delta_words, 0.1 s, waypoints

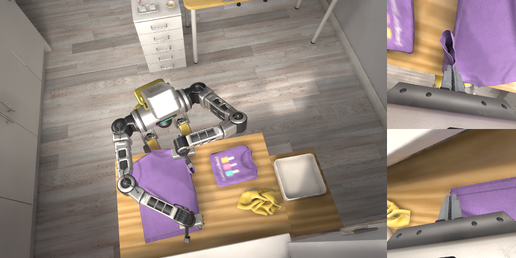R -32 1411 91, 33 94 -13, -93 30 -20, 4. L -101 1329 422, 0 100 1, -98 0 -21, 3. Base. Camera 1459, -4 91 40, 100 4 0

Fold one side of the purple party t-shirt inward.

R left 11 up 1 near 3 tipaway 1 tipright 3 open 2 L left 33 up 1 near 8 cw 2 open 3 B500500500
